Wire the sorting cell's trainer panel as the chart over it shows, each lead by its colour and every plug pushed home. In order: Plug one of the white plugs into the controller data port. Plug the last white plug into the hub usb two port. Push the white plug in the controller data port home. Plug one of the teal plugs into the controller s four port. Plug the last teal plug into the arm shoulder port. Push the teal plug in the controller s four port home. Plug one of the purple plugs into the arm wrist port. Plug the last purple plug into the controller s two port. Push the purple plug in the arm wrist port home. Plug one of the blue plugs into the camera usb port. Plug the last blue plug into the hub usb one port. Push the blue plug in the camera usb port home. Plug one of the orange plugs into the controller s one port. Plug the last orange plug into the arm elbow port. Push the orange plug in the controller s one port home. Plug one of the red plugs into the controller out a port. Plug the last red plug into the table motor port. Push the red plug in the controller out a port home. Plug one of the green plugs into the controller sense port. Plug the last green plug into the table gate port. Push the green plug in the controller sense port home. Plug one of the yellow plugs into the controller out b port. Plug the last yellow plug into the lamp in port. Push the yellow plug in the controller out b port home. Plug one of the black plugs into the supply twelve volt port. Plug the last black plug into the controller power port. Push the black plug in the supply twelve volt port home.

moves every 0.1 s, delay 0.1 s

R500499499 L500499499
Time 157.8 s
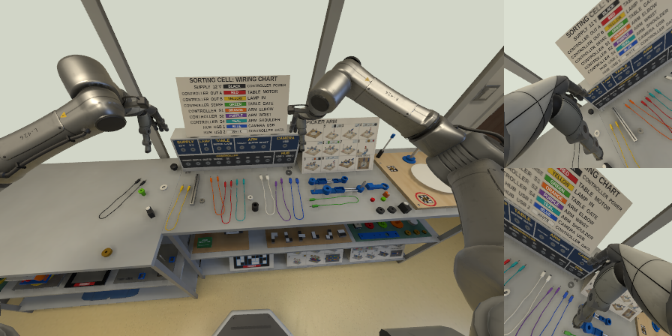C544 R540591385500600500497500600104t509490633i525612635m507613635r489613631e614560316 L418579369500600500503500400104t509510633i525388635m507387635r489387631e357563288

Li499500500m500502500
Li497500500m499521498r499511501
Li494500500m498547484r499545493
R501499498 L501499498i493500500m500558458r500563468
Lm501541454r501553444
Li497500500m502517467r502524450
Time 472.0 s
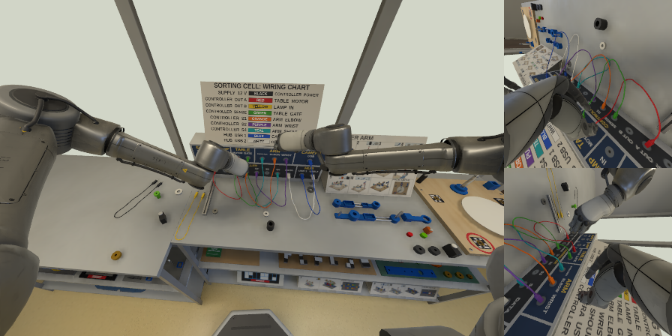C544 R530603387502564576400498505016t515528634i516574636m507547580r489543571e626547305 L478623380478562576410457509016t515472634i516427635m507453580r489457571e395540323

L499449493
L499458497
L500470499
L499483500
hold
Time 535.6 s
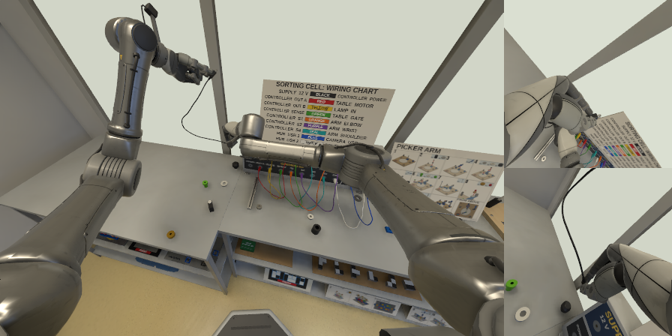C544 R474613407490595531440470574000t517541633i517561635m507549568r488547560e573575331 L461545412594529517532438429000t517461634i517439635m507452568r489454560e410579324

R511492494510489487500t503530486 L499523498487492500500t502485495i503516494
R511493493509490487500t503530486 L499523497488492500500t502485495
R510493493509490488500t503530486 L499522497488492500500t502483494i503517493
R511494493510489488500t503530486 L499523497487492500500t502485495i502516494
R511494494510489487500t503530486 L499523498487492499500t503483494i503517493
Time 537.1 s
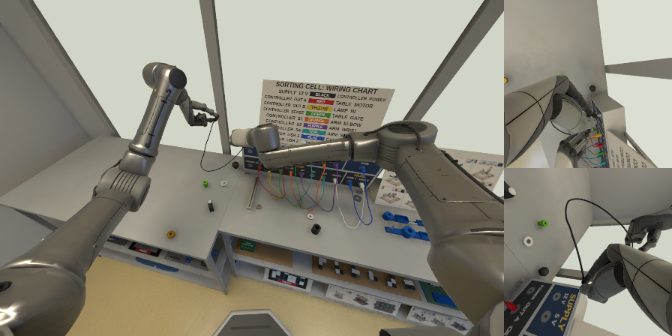C544 R490614402515566574402498522000t517541633i517561635m507549568r488547560e587563330 L458589412585542532546411494000t517461635i517439635m507452568r489454560e412591320

R499553499t503530486 L499554499
R499555499t503530486 L500554498
R500555499t503530486 L501555498t502483494i503517493
R501552501t503530486 L500550498t503480493i504520491
R501547503t503530486e488536489 L500544498t502483494i503517493
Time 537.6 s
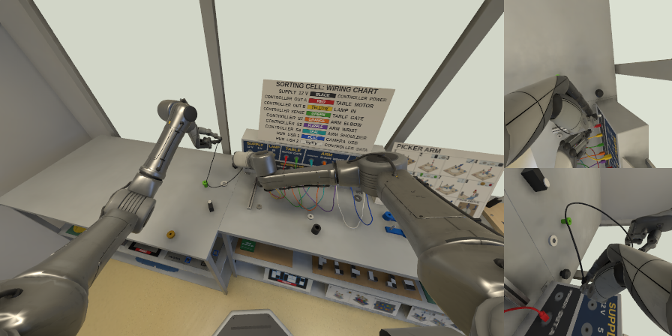C544 R490642402516566573402499522000t517541633i517561635m507549568r488547560e583585325 L458617412585542532546411494000t517461635i518440635m507452568r489454560e413605312

R502538508t503530486 L500531498t503480493i503520491
R503528514t503530486 L500518499t503477491i502523489
R505520517t503530486 L500507499t503477491i503522490
R505514518t503530486 Lt503485495i502515494m500500499r500499500
R504509514t503530486
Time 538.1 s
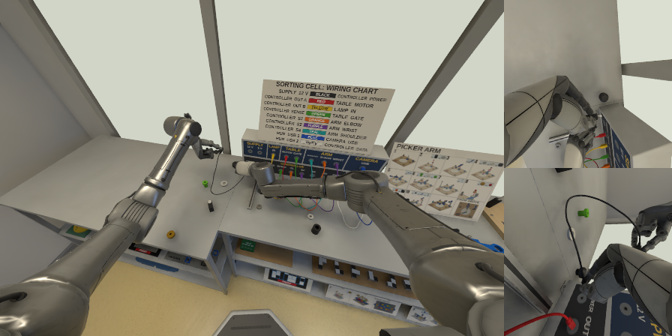C544 R491656409516566574402499522000t517541633i517561635m507549568r488547560e578594322 L458627412585542532546411494000t517461634i520440635m507452568r489454560e414609309

R503505509t503530486
R501501504t503530486
R501499501t503530486
Rt503530486
Rt503530486
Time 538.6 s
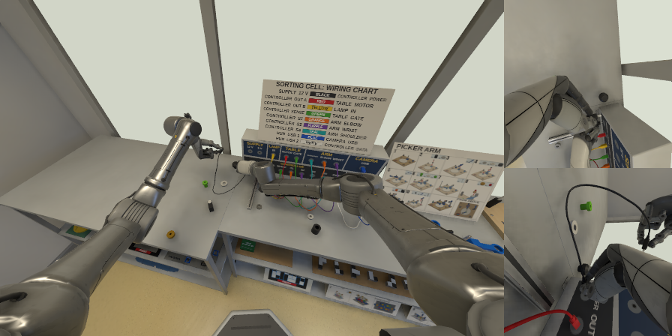C544 R492659413516566574402499522000t517541633i517561635m507549568r488547560e575596322 L458626412585542532546411494000t517461635i517440635m507452567r489453560e414609309

Rt503530486
Rt503530486
R500499499t503530486 L500498499
R499499499t503530486 L499498499
Rt503530486
Rt503530486
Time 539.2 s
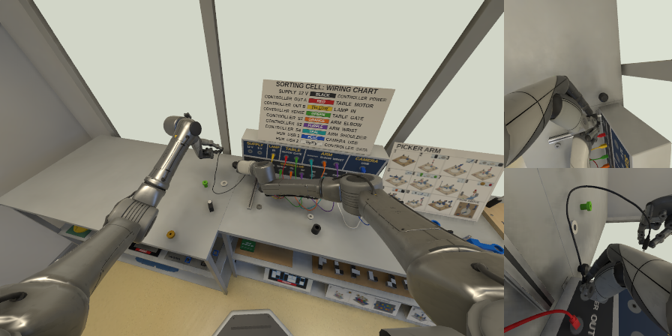C544 R492659413515566574402499522000t517541633i517561635m507549568r488547560e575596322 L458626412585542532546411494000t517461635i517440635m507452567r489453560e414609309

Rt503530486
Rt503530486
Rt503530486
R503499500500499499500t503530486
R507499501499496499500t503530486
R509499503499496499500t503530486
R507499505t503530486
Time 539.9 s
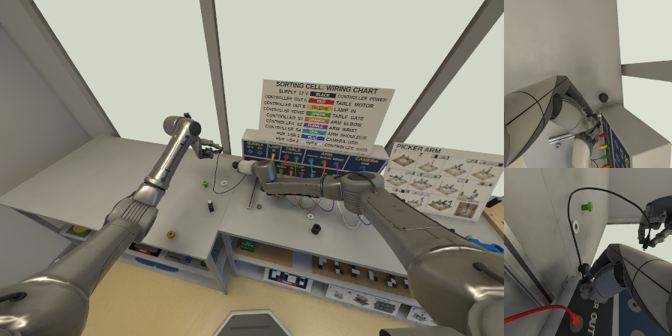C544 R493659413514566574402500519000t517541633i517561635m507549568r488547560e576595323 L458626412585542532546411494000t517461635i517440635m507452567r489453560e414609309

R504499505t503530486
R502499505t503530486i506470485
R502499506t503530486
R503499507t503530486
R504499507t503530486i506470484
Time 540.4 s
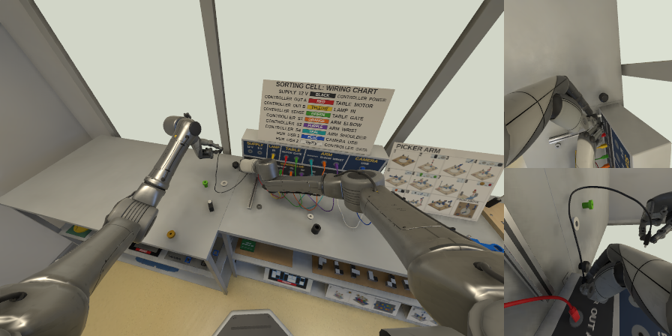C544 R494659416513566574402500518000t517541633i517561635m507549568r488547560e576594324 L458626412585542532546411494000t517461635i517440635m507452567r489453560e414609310

Rt503530486
Rt503530486
Rt503530486
Rt503530486
R503499505500498500500t503530486
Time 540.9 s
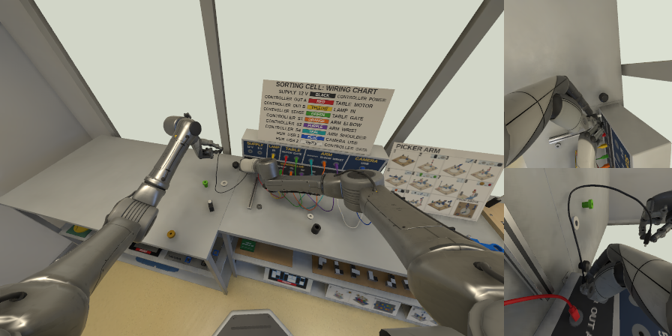C544 R495659416513567573402500517000t517541633i518561635m507549568r488547560e576594324 L458626413585542532546411494000t517461635i517440635m507452567r489453560e414608310

R504499506500493499500t503530486
R505499506501491499500t503530486
R505499507501493500500t504530486
R504500506500496500500t504530485
R504498506500497500500t504530486
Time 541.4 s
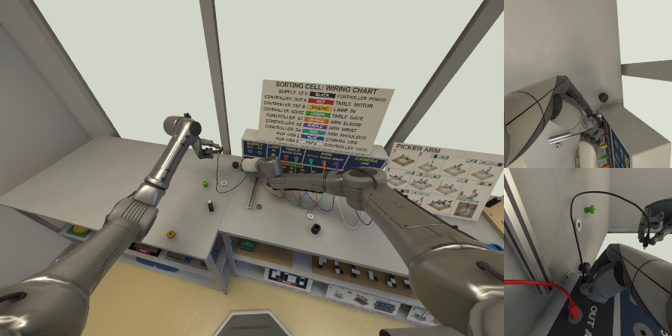C544 R495659417505567574400500507000t517541633i518561635m507549568r488547560e577592324 L458626412585542532546411494000t517461635i517440635m507452567r489453560e414608310

R504498506501496500500t503529486
R503499506501496500500t503528487
R503499507t503528487
R502499507500502500500t503528487
R502499507500504500500t503528486
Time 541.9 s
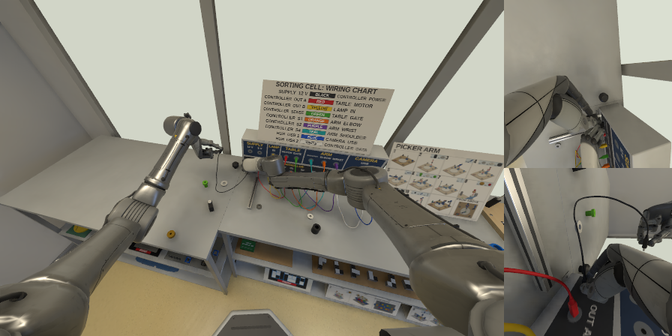C544 R495659417501567574400500502000t517543633i517563635m507549568r488547560e577591325 L458626413585542532546411494000t517461635i517440635m507452567r489453560e414608310

R501499505501505500500t503528487
R500499503501505500500t501516494i503481493
Rt500501500i500498500
Rt500499500i500501500
hold
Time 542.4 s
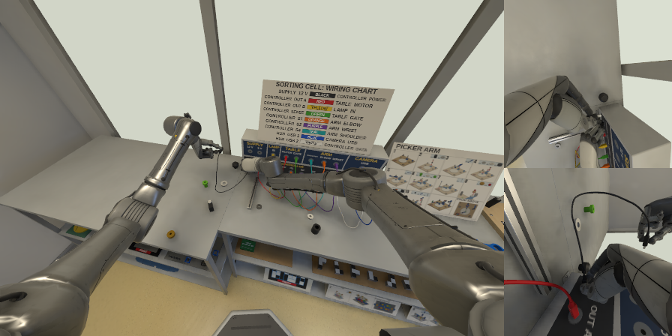C544 R495659417506567574400500508000t517541633i517564636m507549568r488547560e577592324 L458626412585542532546411494000t517461635i517440635m507452567r489453560e414608310

Rt500500499i500500499
Rt500499500i500501500
Rt499496500i499504500
Rt498488501i499509500m500499505r500498505
Rt497485502i499508500m500499504r501497507
Rt497484502i499504500m500499508r501497507
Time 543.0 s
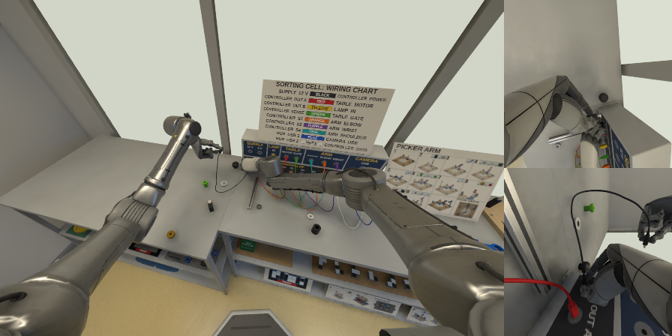C544 R495659417506567574400500508006t517538632i517571635m507548570r489546563e577592324 L458626412585542532546411494000t517461635i517440635m507452567r489453560e414609309

Rt497484502m500500505r500499506
Rt497484502m500501504
R503499501501503499500t497485502i500499500m500500502r500500503
R501499499501508499500t497486502m500500502
R500499498500509500500t497486502m500500502
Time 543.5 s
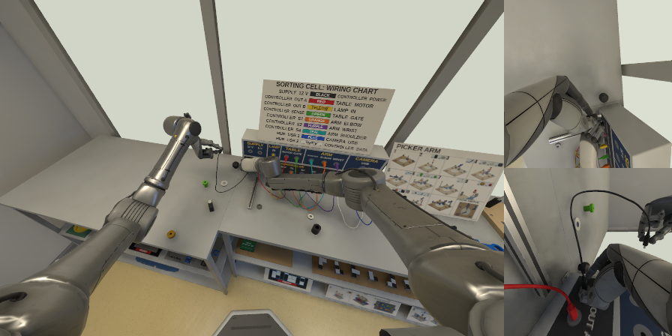C544 R495659417508566574401500511016t515529633i516574636m507547577r489544571e576592324 L458626412585542532546411494000t517461635i517440635m507452567r489453560e414609310

Rm500500502
Rt499495501m500500502
R501499499t500498501m500500502
Rt500501501
R500497498501501500500t500502500
R499494496t501503500
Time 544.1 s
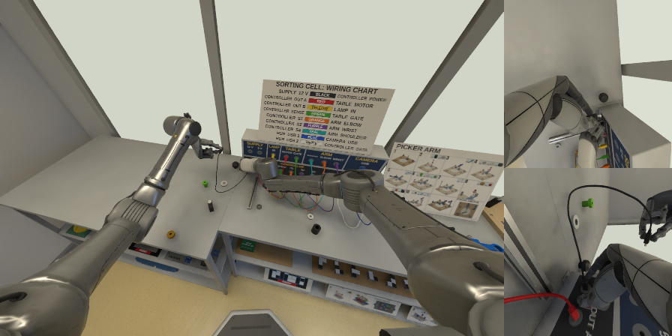C544 R495659416513567573402500517024t513520635i516573636m507547580r489544571e576594323 L458626412585542532546411494000t517461635i517440635m507452567r489453560e414609309

R496489493500501500500t501505500 L501499499
R495481489501502501500t501506499 L502499498
R494471486501502501500e507482507 L504499497
R497462486501502501500e511472510 L507499496
R500454488e513464511 L510498496
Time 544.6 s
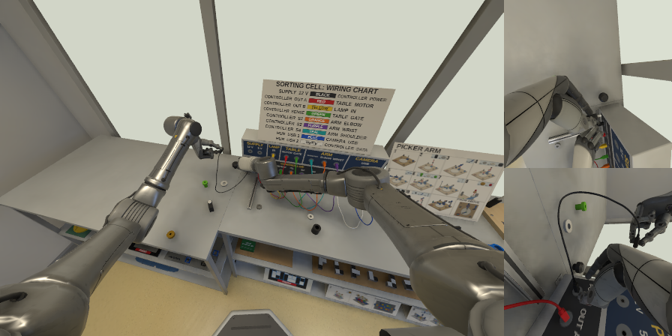C544 R493652412515566574402499520017t515527635i516573636m507547580r489544571e579590324 L458626412585542532546411494000t517461635i517440635m507452567r489453560e414609309

R503450489e515461509 L513499495
R505446490 L514499494
R505446490 L515500494
R505446490 L514499494e504500501
R505445490 L514500494
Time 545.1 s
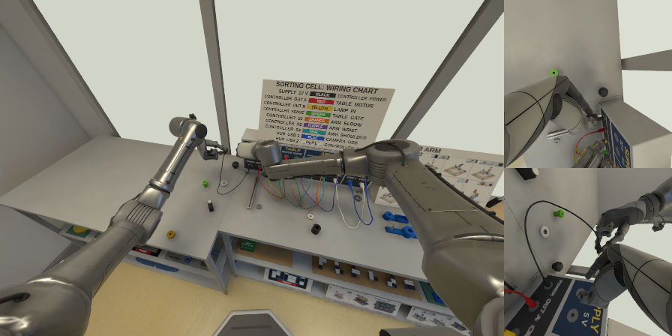C544 R494626407515565574402498521016t515528634i516573636m507547580r489544571e587570328 L465626410585542532546411494000t517461635i517440635m507452567r489453560e417611309

R505444490 L515500494
R504445489 L519500493
R505445490e507452498 L524499491
R505445490 L530499489
R505447491 L533500490
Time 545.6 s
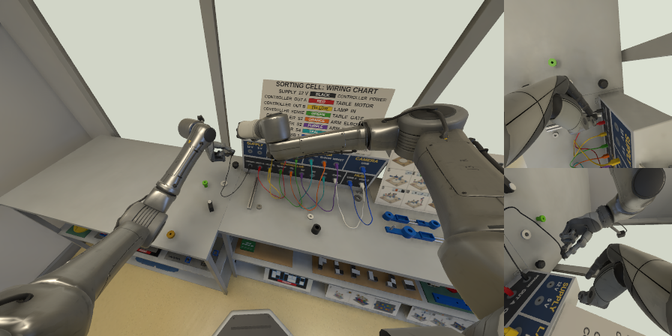C544 R496599403515565574402498521016t515528634i516573636m507547580r489544571e593547328 L474627407585542532546411494000t517461635i517440635m507452567r489453560e420613308

R504455491 L532503493
R503465493 L527506499
R501478495 L519509507
R500488498 L512511513
L505512517t503481493i503518492m500500501r500501500
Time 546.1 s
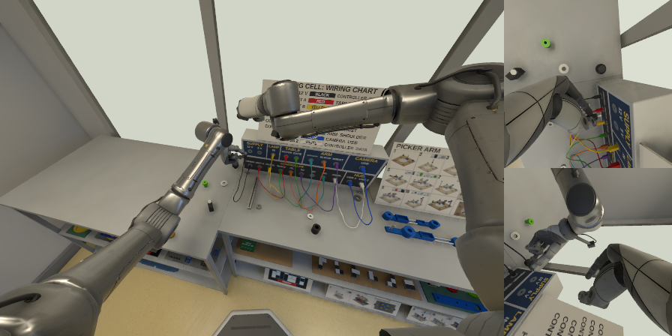C544 R498578399515565574402498521016t515528634i516573636m507547580r489544571e596530325 L489630407585542532546411494000t517461635i517440635m507452567r489453560e430613310

L503510515t504478491i504521490
L502507511t504474490i505524489
L501503506t504471488i505527487
L499501502t504472488i505526487
Lt503481493i503519492m500499499r500499500
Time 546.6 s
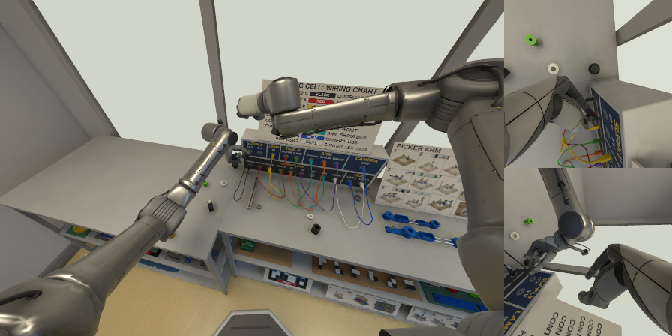C544 R498577399515566574402498521016t515528634i516573636m507547580r489544571e596530325 L491634413585542532546411494000t517461634i517440635m507452568r489454560e433610312

Lt503485495i502515494
hold
Lm500500501
hold
hold
R499499498
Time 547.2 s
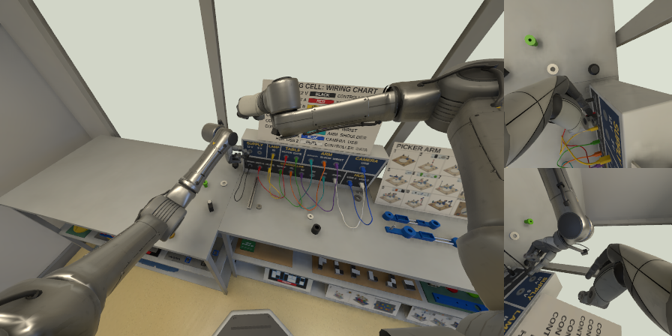C544 R498577399515566574402498521016t515528634i516573636m507547580r489544571e596530325 L491635413585542532546411494000t517461634i517440635m507451568r489453560e433610312

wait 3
L501499502
L502499505500501499500
L503498506
L502498505
L501499504
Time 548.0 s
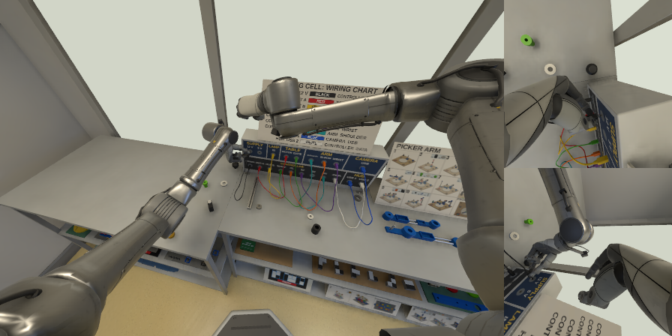C544 R498577399515565574402498521016t515528634i516573636m507547580r489544571e596530325 L492634415586541531545411494000t517461634i517440635m507451568r489453560e434607314

L502499504t503481493i503518492r500501500
L502499504t504478492i504521491
L503499504t504475490i505524489
Lt504471488i505527487
Lt505468486i506530484
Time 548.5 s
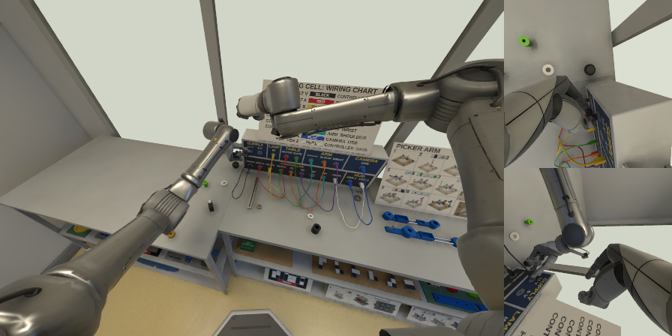C544 R498577399515565574402498521016t515528634i516573636m507547580r489544571e596530326 L492634417586541531545411494000t517461634i517440635m507451568r489454560e435606315

L503500502t505467485i507531483
Lt505467485i506531483
Lt505467485
Lt505467485
Lt505467485
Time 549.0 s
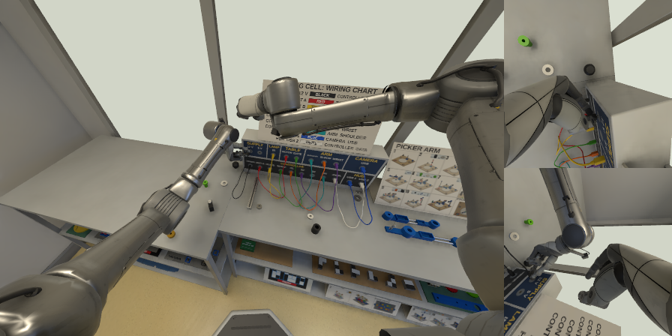C544 R498577399515565574402498521016t515528634i516573636m507547580r489544571e596530326 L492634417586541531545411494000t517461634i518440635m507451568r489454560e436606316

Lt505467485
L503500503t505467485
L504500504t505467485
Lt505467485
Lt505467485
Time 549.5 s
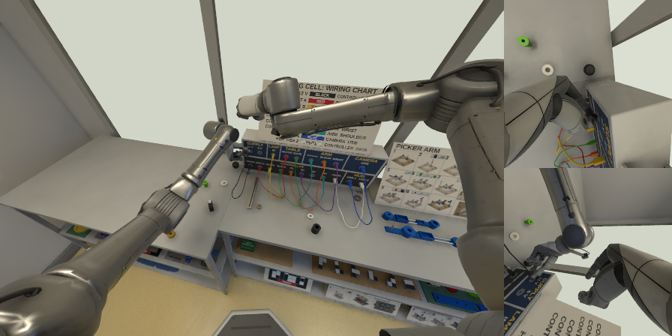C544 R498577400515565574402498521016t515528634i516573636m507547580r489544571e596530326 L492634418586541531545411494000t517461634i518440635m507451568r489454560e436606316

L503500502t505468485
L502500500t504475490i505524489
Lt501491497i501509497
Lt500501500i500499500
hold
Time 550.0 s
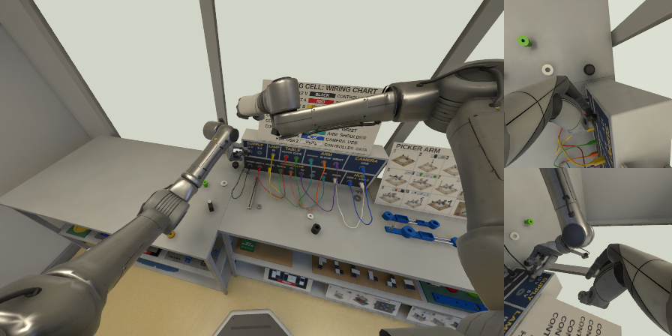C544 R498577399515565574402498521016t515528634i516573636m507547580r489544571e596530326 L492634417586541531545411494000t517462634i517440635m507451568r489454560e435606315

Li500499500
Lt500500499
R500499498 Lt500502500i500498500
Lt500503500i500497500
Li500497499
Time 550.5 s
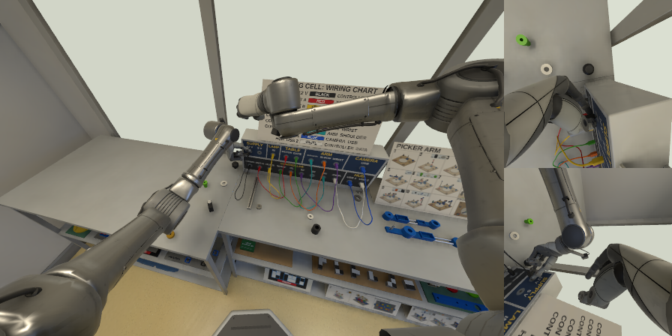C544 R498577399515565574402498521016t515528634i516573636m507547580r489544571e596530325 L492635417585541531545411494004t516464634i517437635m507451568r489454560e435606315

Lt500502500m500501502r500501502
L500499498500499500500i499499500m499499504r500501505
L501499496502496500500m499501505r500502508
L501500494504493499500i499499501m499502508r500502507
L502500493506492498500t500499500m500502507r500501506e498516488
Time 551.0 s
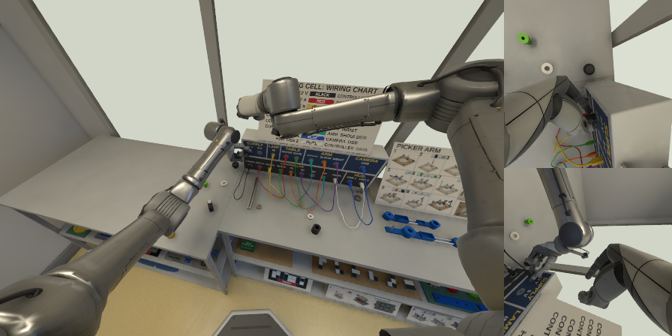C544 R498577399515566574402498521016t515528634i516573636m507547580r489544571e596530325 L492635417584540537545411494007t516466634i517433635m507452574r489456567e435609312

L502500493506492498500m500499504e498515488
L501500495504494499500m500500502r500500502
Lm500500502
hold
Lt500498500i500502500m500500502r500500501
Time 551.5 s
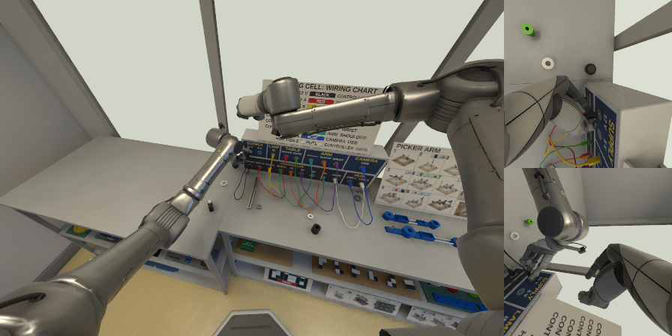C544 R498577399515566574402498521016t515528634i516573636m507547580r489544571e596530325 L493635415581537546544411493006t516465634i517433636m507453579r489456571e435614309

Lt501495500i501505500
Li501505500
Lt501496500i501506500
Lt500499500i500502500
Lt501488496i502513495m500500498r500500498
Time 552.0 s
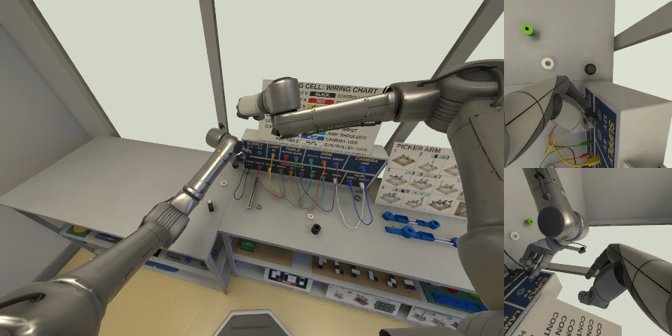C544 R498577399515565574402498521016t515528634i516573636m507547580r489544571e596530325 L493635415581537546544411493000t517462635i517437636m507453580r489456572e435614309

Lt502476490i504524489m500500496r500500497
Lt504467484i506532483r500500497
Lt503469485m500500497r500500497
L500497501499499500500t504469486i504532483m500500497r500500497
L501497503497498501500t503469485m500500497r500500497
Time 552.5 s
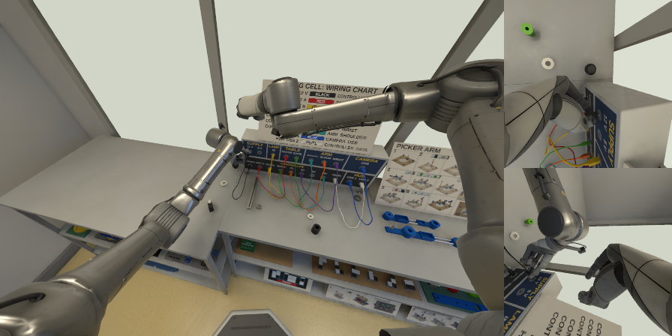C544 R498577399515566574402498521016t515528634i516573636m507547580r489544571e596530325 L493635415581537546544411493000t517459634i518439635m507453576r489456568e435614309

L502497505495498501500t504469485m500500497r500500497
L503498506494497501500t504469485m500500497r500499497
L503499507495497501500t504469485m500500497r500499497
L503499507496498501500t504469485m500500497r500499497
L502499506497498501500t504469485m500500497
